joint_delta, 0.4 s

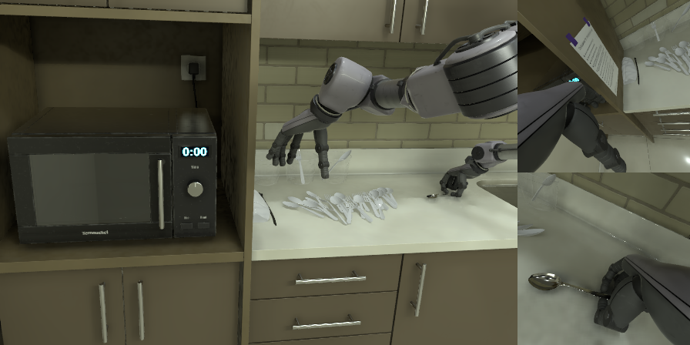R joints 11 15 62 20 -34 18, 529 -397 -3, 10 25 -96, 92 -39 -1, 4, tips 16 32 108, 22 58 110, 5 44 74, -11 40 66, -27 37 60. L joints -24 72 122 38 -49 42, 435 450 272, 0 0 -100, -100 0 0, 96, tips 15 12 123, 26 -105 124, 5 -106 125, -16 -106 122, -40 -102 103. Torso joints 781. Base. Camera -266 1184 574, 72 -62 -30, -64 -76 4

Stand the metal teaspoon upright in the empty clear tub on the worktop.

R500500498500501499496t500505500i500492500m500500500r500500500l500500500 L499501500500501501500 B500500500
